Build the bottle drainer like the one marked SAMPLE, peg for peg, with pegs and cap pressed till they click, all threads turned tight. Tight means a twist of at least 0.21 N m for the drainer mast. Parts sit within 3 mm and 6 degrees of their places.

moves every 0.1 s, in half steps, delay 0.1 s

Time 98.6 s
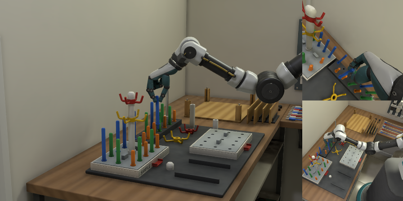C512 R514577654494600501401494514002t515537624i525555626m506553624r490542557l478541551e611567635

R590490431500482497500r500501499
R594502435499478499500m500497499
R596510442499478499500t504511497r500501500
R595516446500478500500m500498499
R584518452500482500500i497491497
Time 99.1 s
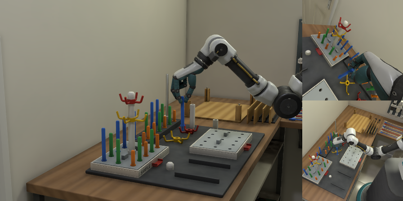C512 R534576640495600500400495499003t515537624i525555626m506553624r490543556l478542551e623577631

R565516463499488499500t503509497i497492497m500499499
R547516473500494497500t503508498i497493498
R522522485t503505499i498494498m500501501
R507524493t502504499i499494498r500499501l501500502
Rt502503499i499494498r500499503l501499503
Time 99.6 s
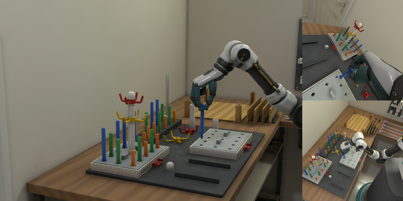C512 R549582633495600500401495490004t516536624i524556626m506554624r490543556l478542551e636585626

Rm500501500
Rt501503499i498495498r500499503l500499502
Rl500499502
Rt501505499
Rt502508498i499494498m500499499
